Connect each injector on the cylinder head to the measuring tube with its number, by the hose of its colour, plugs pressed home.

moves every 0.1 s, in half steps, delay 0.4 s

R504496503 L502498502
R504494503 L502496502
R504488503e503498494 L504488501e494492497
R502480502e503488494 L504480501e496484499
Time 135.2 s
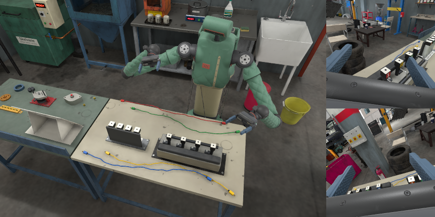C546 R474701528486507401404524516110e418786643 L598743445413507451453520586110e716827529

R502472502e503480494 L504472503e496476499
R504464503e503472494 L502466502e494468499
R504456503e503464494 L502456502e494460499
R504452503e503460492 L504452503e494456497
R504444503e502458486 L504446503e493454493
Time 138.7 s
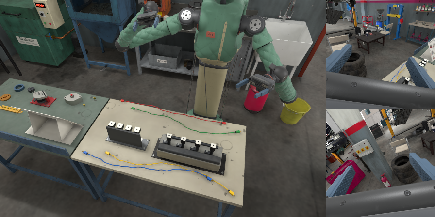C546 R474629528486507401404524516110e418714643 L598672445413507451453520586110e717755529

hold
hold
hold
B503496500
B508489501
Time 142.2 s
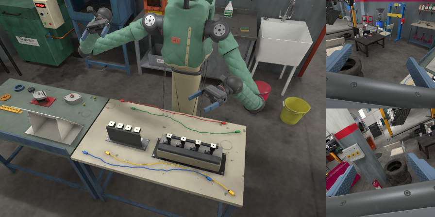C546 R409631502490511401403521512090e352713620 L536673423413510451454522586098e654753509

R476566470528482518500 L520552491502512474500
R476568470528484518490 L520552491502512474489
R476570470530484519500 L522556489502512474500
R478570472528484518491 L520556491502512474491
R476574472528484518500 L520556491502510474500
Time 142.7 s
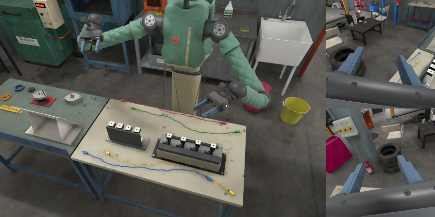C546 R402651492502537407400501499057e349708628 L540688420414532461469530590059e663746509

R476576472528484518493 L520558491502510474492
R476578474528484518500 L522560491502512474500e496488489
R476580474528484518493 L520560491502512476493
R474582474528484518500 L518560491502510476500
R474586474528484518496 L520562491502510474496
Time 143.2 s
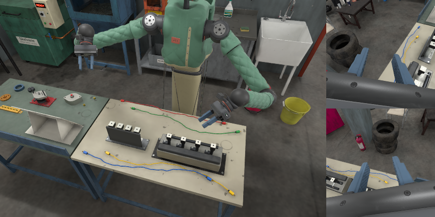C546 R394673483507561421403486481040e349707625 L545704416421553470487534593040e668740508

R473588476528486518500 L522566491502512474500
R473588476527486520497 L522568489502512474497
R473592476527484520500 L522568489502510474500
R473594476528484518500 L522570489502510474500
R473596476528484518500 L522574491502512474500
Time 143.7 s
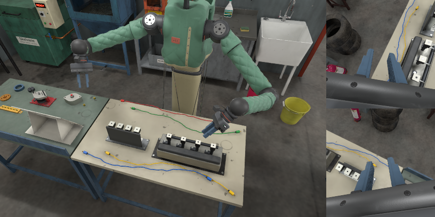C546 R386698475505581441410477462026e351709617 L550723413433571480506532594026e669736506

R473594478526486518500 L520574491500512476500e476506484
R475594478524486516500 L520576491500510476500e472508484
R475598478526486518500 L522578491502510474500e470506483
R475596480526486518500 L522576491502512474500
R475596480524486518500 L519578493502512474500
